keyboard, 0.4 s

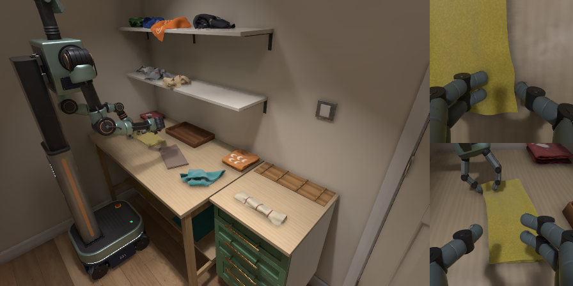R -472 695 1477, -50 53 69, 78 -6 62, 44, tips 0 -31 146, 12 30 147, -12 30 147. L -634 793 1620, 37 92 -7, -73 25 -64, 32, tips 0 25 145, 12 -24 146, -12 -25 146. Base. Camera 816, -1 48 88, 100 3 0

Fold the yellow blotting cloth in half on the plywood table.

R> x1 L> d3 w2 i4 l3 x12 thumb 0 -5 0 index 0 5 -1 middle 0 5 -1
